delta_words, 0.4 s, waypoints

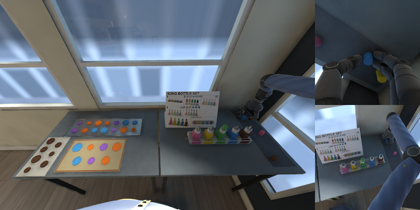R 764 696 622, 0 100 -1, -49 1 87, 31, tips 0 -28 177, 15 26 178, -15 26 178. Base. Camera 1520, 0 66 75, 100 1 0

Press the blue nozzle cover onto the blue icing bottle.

R right 0 close 14t500508500i500493500m500492500 B500500500
